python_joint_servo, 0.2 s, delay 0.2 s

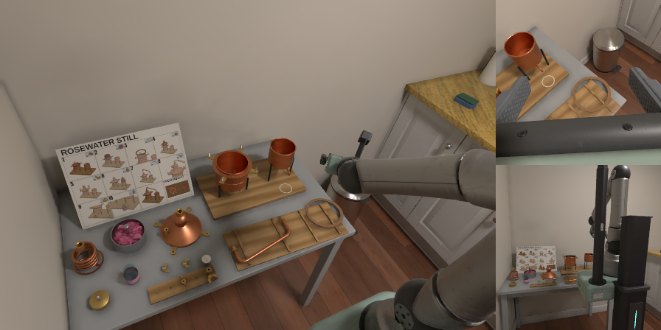R joints 6 -10 14 143 -84 36 -61, 435 -74 415, 62 -53 -58, -65 -76 -1, 110. Torso joints 576. Base. Camera -32 497 1038, 62 -35 -70, -41 -91 9
arm.servo_j([0.100, -0.169, 0.246, 2.504, -1.474, 0.631, -1.066])
arm.gripper.move(0.110)
torso.move(0.576)
base.move(0.000, 0.000, 0.000)

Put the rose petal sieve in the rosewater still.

arm.servo_j([0.098, -0.174, 0.249, 2.506, -1.468, 0.635, -1.068])
base.move(0.089, 0.001, 0.000)
